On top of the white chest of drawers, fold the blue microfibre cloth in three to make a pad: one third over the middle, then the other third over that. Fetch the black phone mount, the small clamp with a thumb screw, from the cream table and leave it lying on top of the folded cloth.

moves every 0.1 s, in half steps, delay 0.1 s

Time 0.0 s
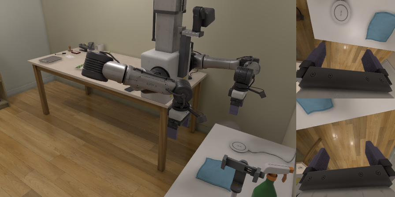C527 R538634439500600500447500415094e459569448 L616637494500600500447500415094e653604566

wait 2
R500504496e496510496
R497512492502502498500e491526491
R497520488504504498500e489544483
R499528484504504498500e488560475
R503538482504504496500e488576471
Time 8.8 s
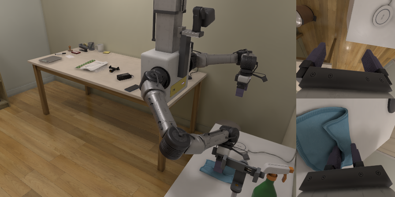C527 R589692443471579446463439430028e534639427 L640637543500600500447500415094e666607619

R514468531511500493500e520462496
R513476535521500488500e503464492
R507482538527500486500e493468490
R505486538531500484500e487470491
R507490536533500483500e477482490
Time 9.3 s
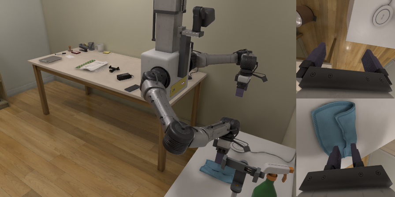C527 R592685452478588458458453422028e536631426 L640637543500600500447500415094e666607619

R507490536533500483500e475492492
R507490536533500483500
R507488536533500483500
R507488534531500484500
R504490532529500484500e470512496
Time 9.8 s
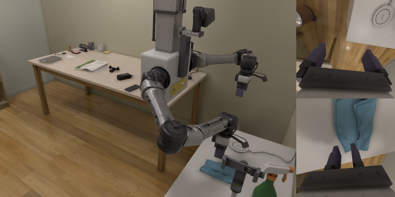C527 R594683461492599485454483413028e530629424 L640637543500600500447500415094e666608619

R504492526523500488500e476516498
R503494518515500491500
R503496510508500495500
hold
hold
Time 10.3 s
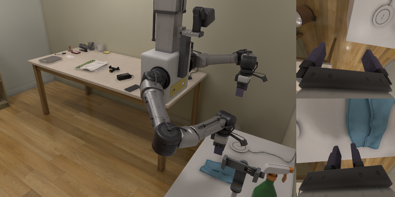C527 R595681466500600500453500412028e525631423 L640637543500600500447500415094e666608619

R507512489500502500500
R514526477
R521542464498504502500
R523552462496504502500
R518552475
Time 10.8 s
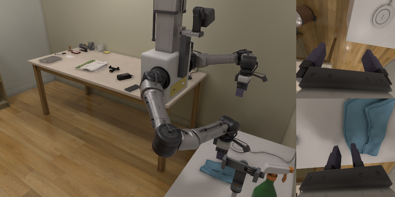C527 R598687460499600499451499413028e525633423 L640637543500600500447500415094e666608619

R507546489
R500536498
R500526500
R500516500
R500508500500502500486
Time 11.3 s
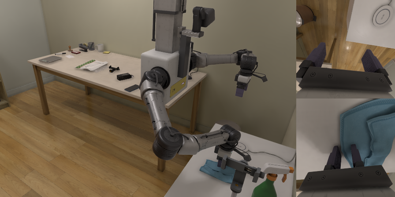C527 R600696458499600499451498413028e527638425 L640637543500600500447500415094e666608619

R500506500
R500504500
hold
R498506502500500500491
R498506502500500500493
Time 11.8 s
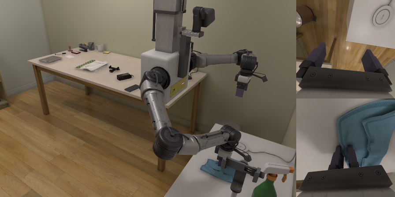C527 R600696458499600498450498413011e527638425 L640637543500600500447500415094e666608619

R498504502
R498506502
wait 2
R498502502502500500500
R496486498504500498500
R493468490506500496500
R486458477513500491495
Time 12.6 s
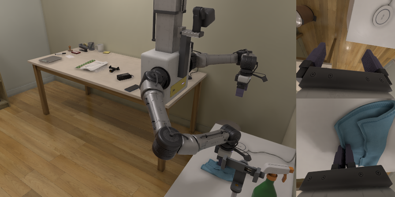C527 R599695458500600500450500413006e526637425 L640637544500600500447500415094e666608619

R484462469519500488500
R482474471519500488500
R488484479515500491500
R495492488510500495500
hold
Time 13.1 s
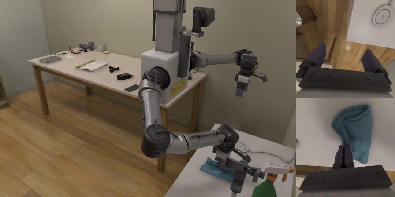C527 R596687451508599514451516415002e515633422 L640637543500600500447500415094e666608619

R500500500
hold
hold
hold
R498502494506498498500e492492499
R493502489513498493500
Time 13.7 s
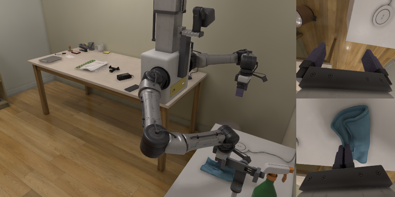C527 R596687451509598516451518415002e513633422 L640637544500600500447500415094e666607619

R488502479521498488500
R484504473529498484500
R484506469533498481500
R483506467533498481500
R486510469531498484500
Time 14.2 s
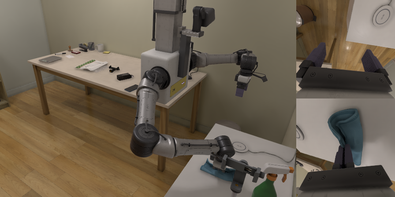C527 R592688445520591536456541420002e504632422 L640637543500600500447500415094e666607619

R486514473529498484500
R488516479523500486500
R493512485515500491526
R495506492508500495500
R500502496
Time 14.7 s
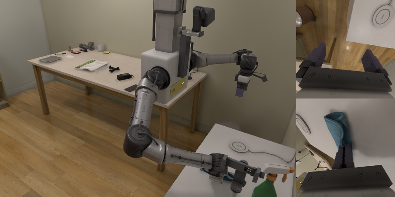C527 R589691439529579554463561430002e497635423 L640637543500600500447500415094e666607619

hold
hold
hold
hold
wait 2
R493486490
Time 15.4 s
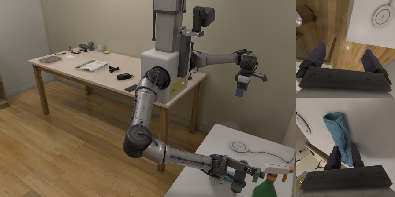C527 R589691439529579554463561430028e497635423 L640637543500600500447500415094e666607619

R487468483498500502540
R479452490490500505540
R474446506483500509540
R468442527475500514540
R467438535469500516540
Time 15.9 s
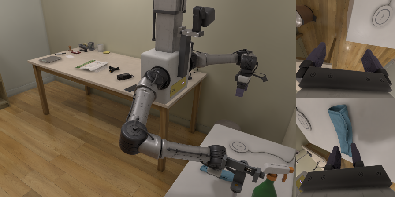C527 R585681438526584547460554426030e493630423 L640637543500600500447500415094e666607619

R465436539467500519540
R467436539467500519540
R467434539467500519540
R467434537469500516533
R467436537469500516500e520476494
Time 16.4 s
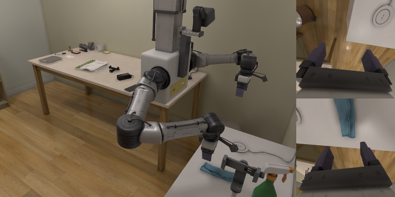C527 R575663449510598518453520414079e491622422 L640637543500600500447500415094e666607619

R469442535471500516500e528476494
R476454528479498514500
R483468519487498509500
R493482511492500507500
hold
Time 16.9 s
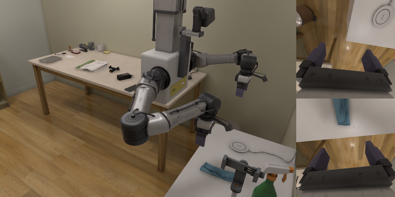C527 R570653455501600500453501412094e495618421 L640637543500600500447500415094e666607619

hold
hold
hold
B498500502
B494500506
B490500512
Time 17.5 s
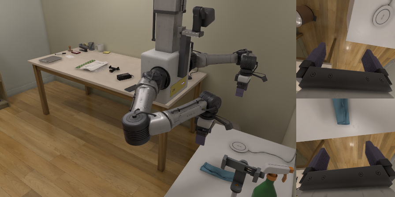C527 R570652455500600500453500412094e497618421 L640637544500600500447500415094e665607620

B486500517
B481500521
B476501525
B472501530
B468502535
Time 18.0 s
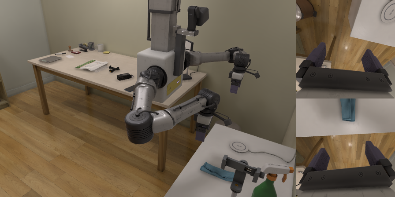C527 R570652463500600500459500409094e499618423 L634637556500600500453500412094e655607632

R498500500 B463503539
B458505543
B454506547
B450508550
B446511553
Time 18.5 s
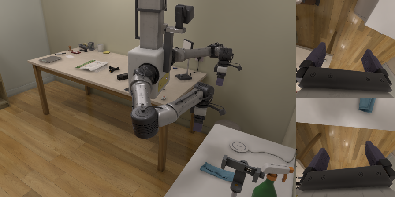C527 R568653482500600500473500404094e504618431 L617637584500600500467500406094e629607660

B443515556
B439518560
B436521562
B435524564
B434529566
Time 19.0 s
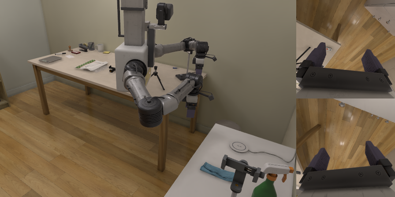C527 R561653514500600500494500400094e509618450 L588637624500600500487500401094e585607700

B432533568
B432537569
R496502500 B433541569
B435545569
B437548569
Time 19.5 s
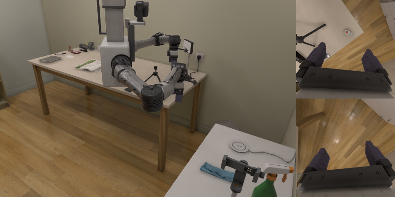C527 R547653557500600500518500402094e511618481 L547637670500600500511500401094e525607742

B439551570
B443553570
B447555569
B451556567
B455556565
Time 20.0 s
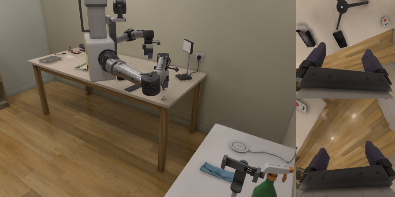C527 R526653606500600500542500409094e510618522 L498637715500600500535500406094e459607778

B459556563
B464555561
B469553559
B473550557
B477548553
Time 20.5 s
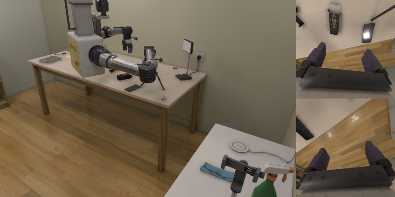C527 R503653649500600500560500420094e504618564 L452637750500600500555500416094e398607803

B481545550
B484542546
B486538542
B489534538
B492530534
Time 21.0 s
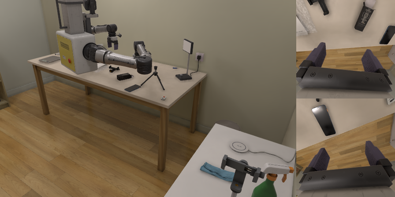C527 R483653682500600500573500432094e498618599 L416637773500600500568500427094e353607816

B494526530
B495521525
B496517520
B497513515
B499509511
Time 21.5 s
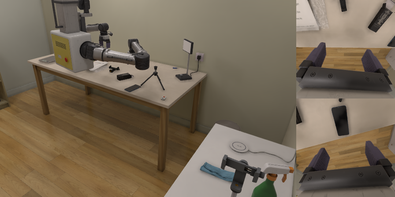C527 R472653699500600500579500439094e494618620 L396637783500600500575500433094e327607821

B500505506
hold
hold
hold
hold
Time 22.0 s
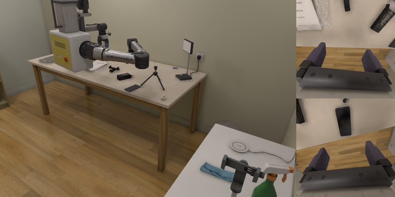C527 R470653702500600500580500440094e493618624 L394637785500600500576500434094e322607821

hold
hold
hold
L507520508500494500476
L513542515500486500500
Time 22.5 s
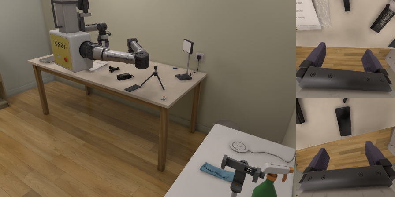C527 R470653702500600500580500440094e493618624 L394637785500600500576500435094e322607821

L520570525500476500500
L524586530500470500500
L529600534500468500500
L529602534500470500500
L527606532500476500500
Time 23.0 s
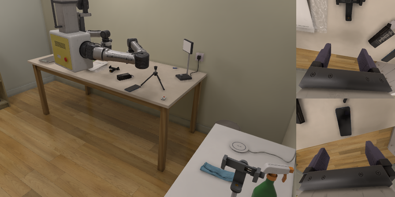C527 R470653702500600500580500440094e493618624 L400658792500600500589500454070e324617821

L524606528502480500500e511550493
L520604523502488498500e508544493
L516598519
L511580513
L509556509500500500500
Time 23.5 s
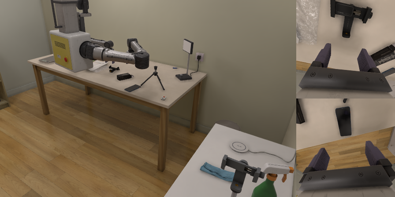C527 R470653702500600500580500440094e493618624 L405684798500600500594500465070e326630820

L504528506
hold
L500500500
hold
hold
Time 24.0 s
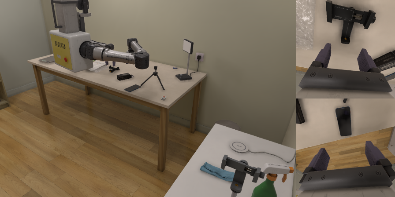C527 R470653702500600500580500440094e493618624 L406689799500600500594500465070e327634819

hold
L503514510500500500478
L508532519500498500500
L510554525
L510564525
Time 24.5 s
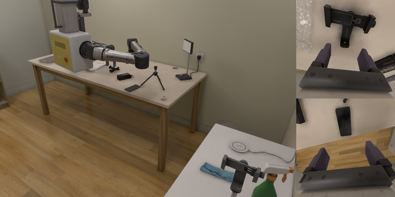C527 R470653702500600500580500440094e493618624 L407693802500600500594500465070e327635818

L507566515
L502558506
L500544500e506516494
L500530500e504508496
L500516500
